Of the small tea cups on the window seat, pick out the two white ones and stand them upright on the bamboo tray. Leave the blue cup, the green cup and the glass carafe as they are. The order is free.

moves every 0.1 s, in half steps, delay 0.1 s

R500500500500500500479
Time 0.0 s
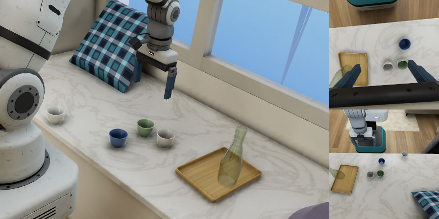C529 R512628510500600500425500566110e474504456

R486508507
R466520517500502500500
R445532530503510499500
R428540538504518495500
R419544542505524494500
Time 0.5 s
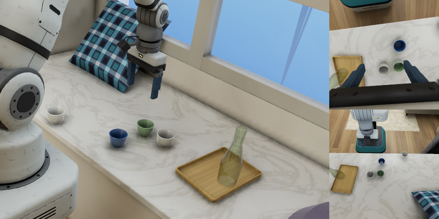C529 R503633514501600501428500570089e472505459

R418546544507530494500
R418548544507532494500
R418548544508532493500
R418546544506532492500
R417546541506534492500
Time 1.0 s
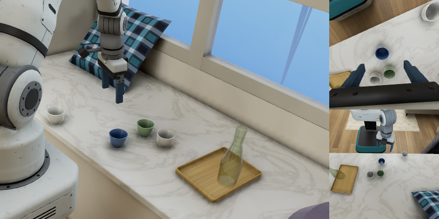C529 R481646526509600505451500587089e462511472

R417546541506534492500
R419546542504534491500
R421546543504534491500
R419548542504534491500
R420548540502532490500
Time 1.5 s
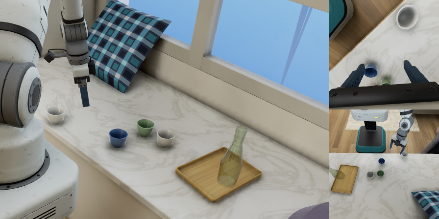C529 R459659538520598504480500598089e447521485

R420548540501532492500
R425548539501528492500
R432544533501520494500
R446542526501512498500
R465538519500506500500
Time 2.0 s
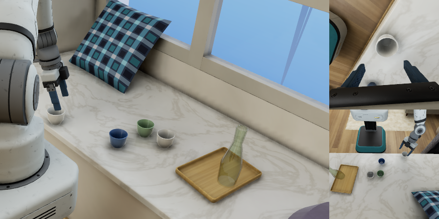C529 R439672548527596499505500600089e431537496

R482526511
R492510503
hold
hold
R502504501
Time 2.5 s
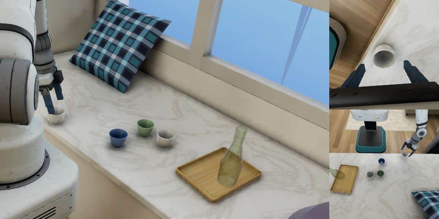C529 R436676550527596498506500600089e428543499

R502520501
R504538502
R504542502
R502536501500500500464
R501522498
